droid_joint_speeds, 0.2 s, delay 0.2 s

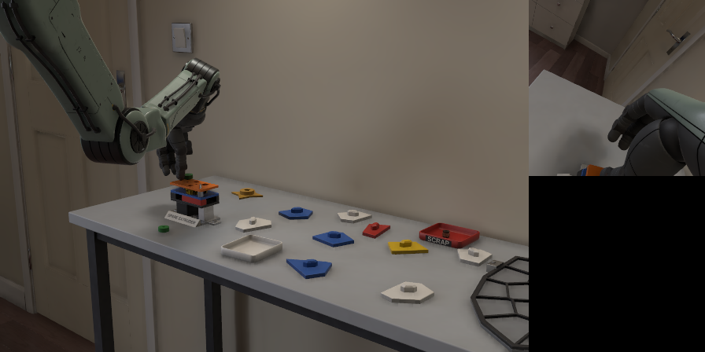R joints -22 32 76 28 -83 -49, 639 343 106, 1 0 -100, 29 96 1, 36, tips 19 29 149, 31 84 150, 8 84 150, -14 48 79. Torso joints 678. Camera -400 -961 499, 70 68 -24, 69 -72 -1

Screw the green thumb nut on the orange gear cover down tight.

[0.06, 0.04, -0.05, 0.02, -0.01, -0.06, 0.69, 0.000, 0.000, 0.000, 0.000, 0.000, 0.000, 0.000, 0.000, 0.000, 0.000, 0.000, 0.000, 0.000]
